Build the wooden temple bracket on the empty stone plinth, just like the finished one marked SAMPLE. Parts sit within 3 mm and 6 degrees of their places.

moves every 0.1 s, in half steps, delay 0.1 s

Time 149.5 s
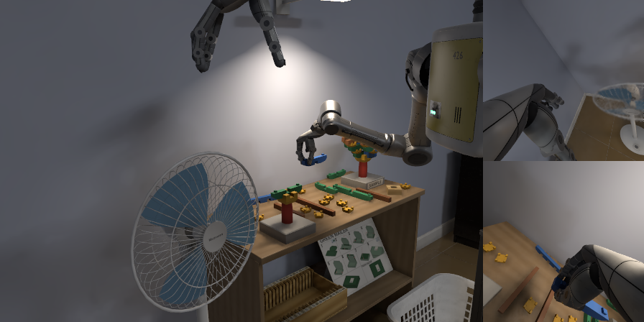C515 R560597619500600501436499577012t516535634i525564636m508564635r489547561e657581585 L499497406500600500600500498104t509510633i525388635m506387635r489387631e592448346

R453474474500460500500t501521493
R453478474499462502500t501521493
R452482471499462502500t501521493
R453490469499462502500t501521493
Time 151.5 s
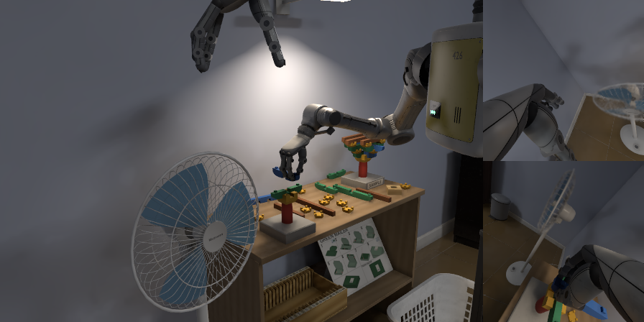C515 R542598569499600500413499450012t516535634i526563635m508565635r489547561e646566604 L499497406500600500600500498104t509510633i525388635m506387635r489387631e592448346

R503510481t502521493
R503504490t502521493
Rt502521493
Rt502521493
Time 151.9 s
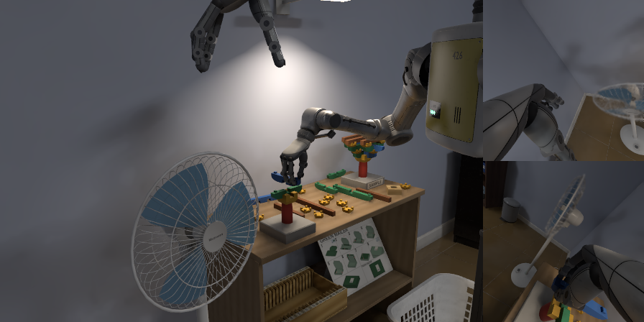C515 R542600565499600500416499445012t516535634i526563635m508565635r489547561e645567603 L499497406500600500600500498104t509510633i525388635m506387635r489387631e592448346

Rt502521493
R504502497t502521492
R508508497501502503500t502521492
R509512496t502521493
R508514497t502520493
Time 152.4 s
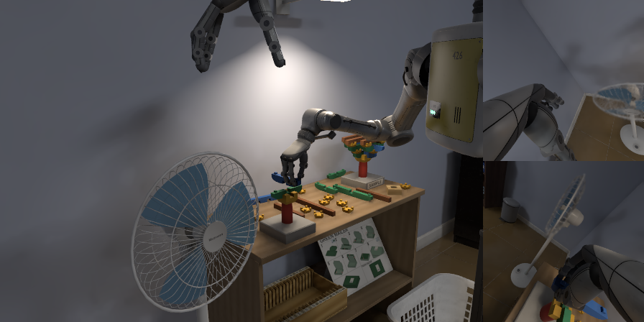C515 R542601565498600500416498446012t516535634i526564635m508565635r489547561e646567602 L499497406500600500600500498104t509510633i525388635m506387635r489387631e592448346

R504514500502500501500t502520493
R503514499t502520493
R501512498t502521493
R500510500t502521493
